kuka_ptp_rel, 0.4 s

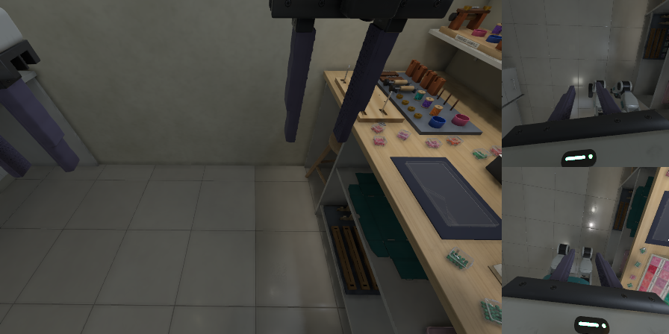R joints 134 25 -98 98 -49 96 -108, 365 -78 324, 0 0 -100, 0 -100 0, 51. L joints 140 61 -109 115 121 -103 63, 349 282 279, 0 0 -100, 17 -98 0, 51. Torso joints 272. Base. Camera 150 1 482, 69 1 -72, 1 -100 0

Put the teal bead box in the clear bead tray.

R: PTP_REL {A1 -0.19, A2 0.00, A3 -0.09, A4 -0.23, A5 -0.13, A6 0.07, A7 -0.24}
L: PTP_REL {A1 -0.35, A2 -0.34, A3 -0.07, A4 -0.44, A5 -0.15, A6 0.20, A7 -0.20}
SET_base({forward 10.0, left 0.1, turn_left 0.38})
